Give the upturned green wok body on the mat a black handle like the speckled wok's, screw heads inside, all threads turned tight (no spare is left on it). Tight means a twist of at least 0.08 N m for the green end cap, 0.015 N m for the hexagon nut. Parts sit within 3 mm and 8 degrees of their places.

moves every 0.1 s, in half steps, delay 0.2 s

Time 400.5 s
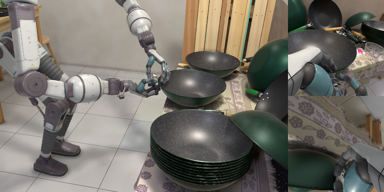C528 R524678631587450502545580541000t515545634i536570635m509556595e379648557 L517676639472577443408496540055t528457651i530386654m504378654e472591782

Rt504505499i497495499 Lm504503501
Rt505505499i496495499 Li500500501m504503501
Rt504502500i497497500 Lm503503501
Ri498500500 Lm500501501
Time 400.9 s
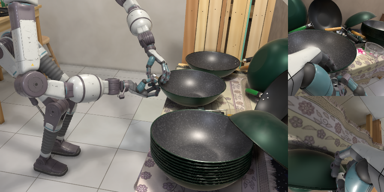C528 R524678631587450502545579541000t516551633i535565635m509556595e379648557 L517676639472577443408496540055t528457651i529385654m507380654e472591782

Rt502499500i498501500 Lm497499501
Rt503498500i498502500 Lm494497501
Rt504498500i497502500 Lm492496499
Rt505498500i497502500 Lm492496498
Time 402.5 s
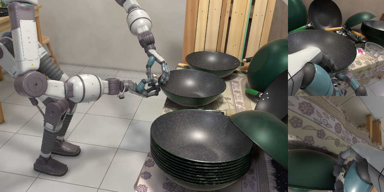C528 R524678631587450502545579541000t515545633i536570635m509556595e379648557 L517676639472577443408496540054t528457651i530385655m506380657e472591782

Rt505505499i496495499 Lm499494496
Lm501497497
Rt503501500i498499500 Lm502502501
Rt502499500i498501500 Li500501499m502505502
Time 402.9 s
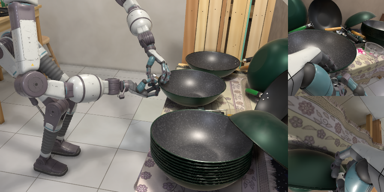C528 R524678631587450502545579541000t517552633i534564635m509556595e379648557 L517676639472577443408496540057t528457651i530385655m504374652e472591782

Rt503499500 Li500500499
Rt503498500i497502500
Rt504498500i497502500 Li499500499m500501501
Rt505498500i497501500 Li499500500m500502502
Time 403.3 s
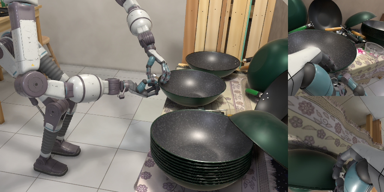C528 R524678631587450502545579541000t520551633i531565635m509556595e379648557 L517676639472577443408496540055t528457651i530385654m506378654e472591782

Rt505499499 Li500500501
Li500501502m500503502
Rt502497500i499504500 Li501501501m500503501
Rt500494501i498507501 Li500501500m500503499
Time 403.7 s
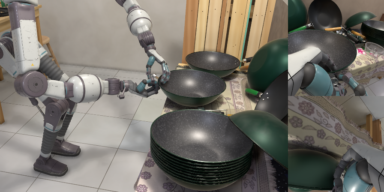C528 R524678631587450502545579541000t524549632i528566635m509556595e379648557 L517676639472577443408496540055t528457651i530385655m506379656e472591782

Rt500494501i499507501 Lm500501498
Rt497496500i502504500 Lm500499497
R500500500t493500500i506501500 Lt500499500m499498497
Rt490504500i509497500
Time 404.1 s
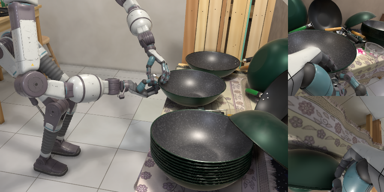C528 R524678631587450502545579541000t525543633i527572635m509556595e379648557 L517676639472577443408496540054t528457651i530385655m506380654e472591782

Rt490506500i508495500 Lm499499500
Rt495506500i504495500 Lm500500502
Rt500505500i499495500
Rt504505499i496495499 Lm501501502
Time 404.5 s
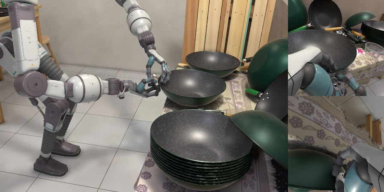C528 R524678631587450502545579541000t514547633i537569635m509556595e379648557 L517676639472577443408496540055t528457652i530385655m505378652e472591782

Rt505503499
Rt504502500 Li500501499
Rt503500500i499500500 Lm500501500
Rt502499500i498501500 Li501500499
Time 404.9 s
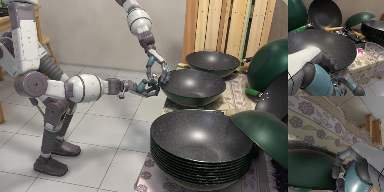C528 R524678631587450502545579541000t518552632i534564634m509556595e379648557 L517676639472577443408496540055t528457652i530385655m506378655e472591782

Rt503498500i497501500 Li501500500
Rt504498500i497501500 Li500499501
Rt505498500i497501500
Rt505499500i497501500 Li499500501m499501500
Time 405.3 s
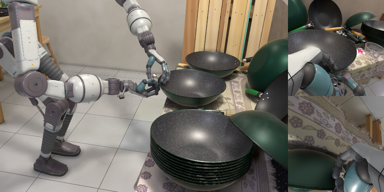C528 R524678631587450502545579541000t520550633i531565634m509556595e379648557 L517676639472577443408496540055t528457652i531385654m506379655e472591782

Rt504500499 Lm499502499
Rt502498500i499503501
Rt501495500i499505500
Rt500493500i499507500
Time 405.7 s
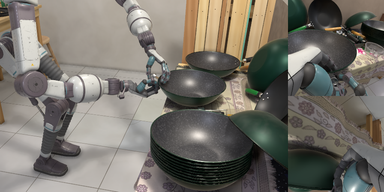C528 R524678631587450502545579541000t525548633i528567635m509556595e379648557 L517676639472577443408496540054t528457652i530385655m505379654e472591782

Rt498495500i500505500 Lm500501501
Rt494498500i504502500
Rt491503501i509498501 Lm501501502
Rt490506500i510495500
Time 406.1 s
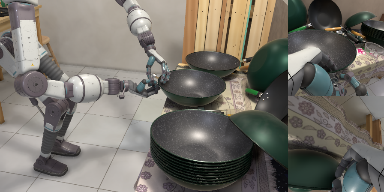C528 R524678631587450502545579541001t524543633i527573635m509556595e379648557 L517676639472577443408496540054t528457652i530385655m505379654e472591782

Rt493506500i506495500 Lm501501501
Rt498505500i501495500 Lm500501500
Rt503505500i497495500 Lm499500499
Rt505505499i496495499 Lm499500498
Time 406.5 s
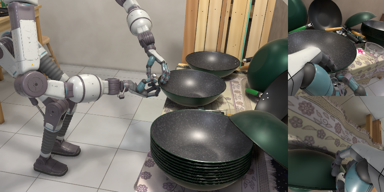C528 R524678631587450502545579541000t513549633i537567635m509556595e379648557 L517676639472577443408496540054t528457652i530385655m507379656e472591782

Rt504503499 Lm498498497
Lm498499497
Rt501500500i499500500
Rt501499500i499501500 Lm500500501
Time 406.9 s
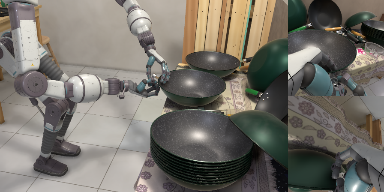C528 R524678631587450502545579541000t518553633i534563634m509556595e379648557 L517676639472577443408496540055t528457652i530385655m505378653e472591782

Rt502499500 Li500501499m501501502
Ri499501500
Lm501501501
Lm501502501
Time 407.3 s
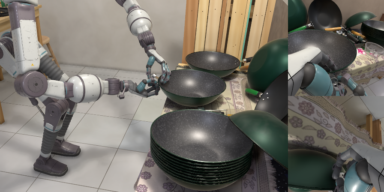C528 R524678631587450502545579541000t519552633i533564634m509556595e379648557 L517676639472577443408496540055t528457652i530386654m505378654e472591782

Rt501499500 Lm501502502
Rt499497501i501503501 Li500500501m501503502
Rt497494501i503506501
Rt496495500 Li500501502m500502500
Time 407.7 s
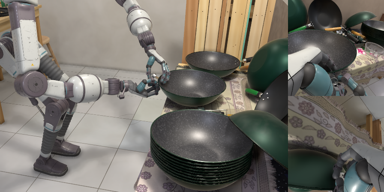C528 R524678631587450502545579541000t519551633i532565635m509556595e379648557 L517676639472577443408496540054t528457652i530385654m506379656e472591782

Rt496497500i503503500 Li500500501m499501498
Rt497500500i503500500 Li500500499m498499497
Rt497502500i503498500 Li500498499m497498497
Li500496498m497497498
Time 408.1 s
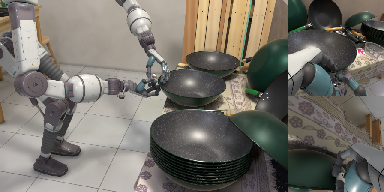C528 R524678631587450502545579541000t515546633i535570635m509556595e379648557 L517676639472577443408496540054t528457652i530385656m506380655e472591782

Rt500503500i500497500 Li500499499
Rt503504500i497496499 Li500501500m500499502
Rt505505500i496495499 Lm502501503
Ri496496499 Li500502501m502502502
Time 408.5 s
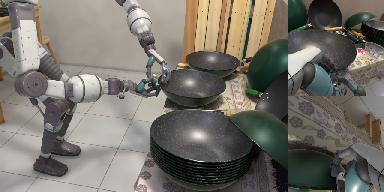C528 R524678631587450502545579541000t514549633i537567635m509556595e379648557 L517676640472577443408496540056t528457652i530384654m503377653e472591782

hold
Lm501502500
Rt501500500i499500500 Lm501503500
Lm501504500
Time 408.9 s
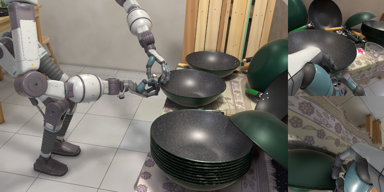C528 R524678631587450502545579541000t517553633i533563635m509556595e379648557 L517676639472577443408496540055t528457652i530385655m506378655e472591782

Lm501504499
Ri500501500
Rt502500500 Lm499501500
Lm498499500
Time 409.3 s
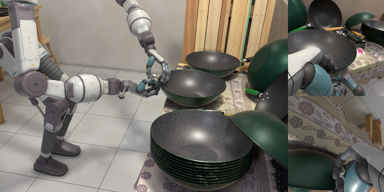C528 R524678631587450502545579541000t518552633i532563635m509556595e379648557 L517676639472577443408496540053t528457652i530385655m507381654e472591782

Rt501500499 Lm497497501
Rt498498499i501501500 Lm496496501
Rt496495500i503504500 Lm497496501
Rt496495500i504505500 Lm499498501
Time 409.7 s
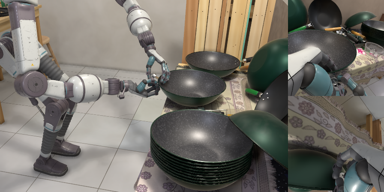C528 R524678631587450502545579541000t519552633i533564635m509556595e379648557 L517676639472577443408496540055t528457652i530385655m505379654e472591782

Rt498495500i501505500 Lm502501500
Rt502495500i497505500 Lm503503500
Rt507495500i494504500 Lm502503499
Rt508496500i494503500 Li499500499
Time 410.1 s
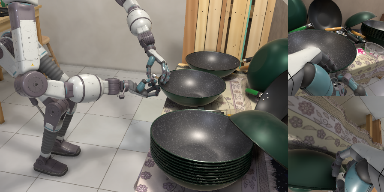C528 R524678631587450502545579541000t516546633i535571635m509556595e379648557 L517676639472577443408496540055t528457652i530385655m505377655e472591782

Rt499501500i501500500
Rt501500500i499501501m500499498 Lm501501500
Rt503499500i498502501 Li501500501m501502500
Ri496502501
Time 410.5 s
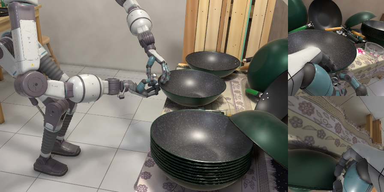C528 R524678631587450502545579541001t520543633i531573635m509556595e379648557 L517676639472577443408496540054t528457652i529385654m505378654e472591782

Rt503499500i497502500m499499499
Ri498502500 Lm499500500
Ri498501500
R500500500i498501500 L500500500500496500500m498499500e498502500
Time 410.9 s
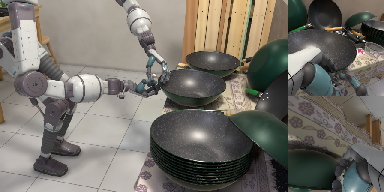C528 R524678631587450502545580541002t524542633i528574635m509555593e379648557 L517676639472577443408496540054t528457652i530385655m506380654e472591782

L502500500500492500500e490514500
R498502500i498501501 L500500500500488500500
L498500502500488500500
R498500502 L498502502500490498500m501501501
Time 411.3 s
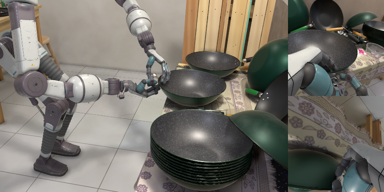C528 R523678631587450502545580541002t524542633i527575635m508554593e379648557 L517676639475577442406496535055t528457652i530385655m505378654e469593782

R499500506500504500500i500499500 L498504502499494496500m502502501
R500500508500506500500 L496506501499498494500m503503501
R500500510500506500500 L498506500496500493500i499500500m503504500
R502500508500506500500 L498506500496500493500m502504499
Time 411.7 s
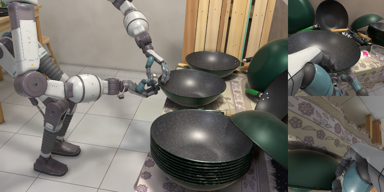C528 R523678632587450500546580540002t524542633i526575636m508554593e378649559 L517676640480578440405499530054t528457652i530385655m507379655e465598783

R500500508500506500500 L496506501496500493500i499501499m499504498
R500500508 L496504501496500493500m497502498
R500500508498504498500 L496504501498500492500i500501499m494501499
R501500506500504500500 L498504500499500494500m494500500
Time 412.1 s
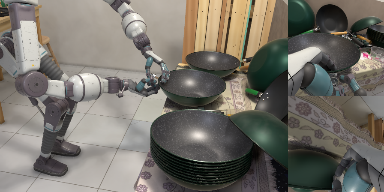C528 R523678633587450497547580538002t524542633i526575636m508554593e378651563 L517677640484577438405505530054t528457652i529385654m508380654e461602784

Li501501501m495499502
R500500502500502500500 Lm498500503
Li501503502m503501503
Li501502502m507502502
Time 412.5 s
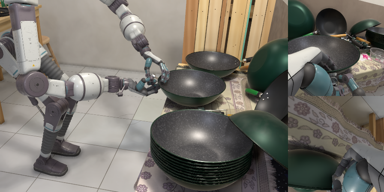C528 R523678634587450495548580537002t524542633i526575636m508554593e378651565 L517677640487577438405508531054t528457652i530385654m501378654e459604784

Li500501501m508503500
Li499500500m507503498
Lt498514502i498497498m505500497
Lt498515502i497493497m500497497
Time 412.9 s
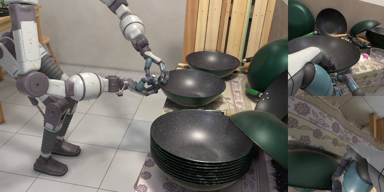C528 R523679634587450495548580537002t524542633i526575636m508554593e378651565 L517678640487577438405508530053t528457652i531386656m509380656e459604784

Lm496497499
Li500499499m495499500
Li501504501m496501501
Li502505501m498501501
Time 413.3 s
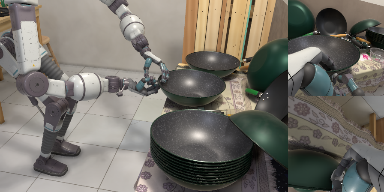C528 R523679634587450495548580537002t524542633i527575636m508554593e378651565 L517678640486577438405508530071t527471654i528380653m508378653e459604784

hold
hold
hold
hold
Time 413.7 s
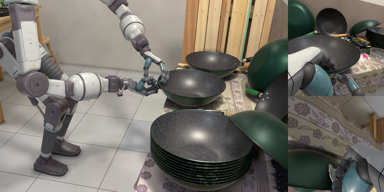C528 R523679634587450495548580537002t524542633i527575636m508554593e378651565 L517678640487577438405508530069t527471654i530385654m506379654e459604784

Lt496529500m500489500
Lt496523502
Lt496520501m500490500
Lt498514499m500495499
Lt498516498m500497500
Lt498515497
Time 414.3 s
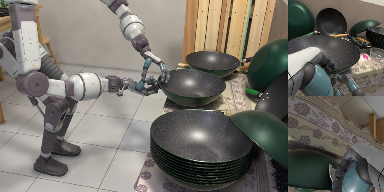C528 R523679634587450495548580537002t524542633i527575636m508554593e378651565 L517678640487577438405508530099t522495655i530384654m506368654e459604784

Lt498511497
hold
hold
Lt500501500
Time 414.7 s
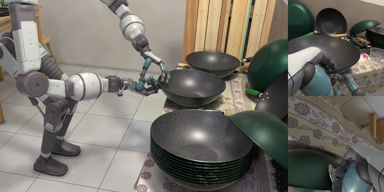C528 R523679634587450495548580537002t524542633i527575636m508554593e378651565 L517678640487577438405508530117t520512652i530384654m506365654e459604784

hold
hold
R490506500 L504498499500500502500
R481510498 L510496500501502506500
